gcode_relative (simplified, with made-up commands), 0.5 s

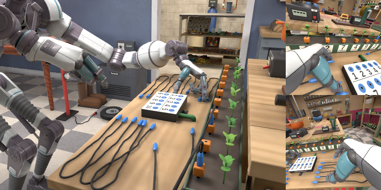R 703 -294 195, 17 62 -77, 97 -25 1, 50, tips 22 10 154, 21 106 154, 9 55 93. L 903 134 19, -4 -65 -76, -100 1 4, 71, tips 21 5 153, 22 -120 155, 9 -54 93. Base. Camera 1084 -857 409, -35 86 -37, 93 37 0

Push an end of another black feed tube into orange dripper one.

T1 G91 G1 X0.0 Y0.0 Z0.0 A0.0 B0.0 C0.0 S50.4
T2 G91 G1 X-1.1 Y1.1 Z4.8 A0.1 B0.0 C-0.5 S71.2
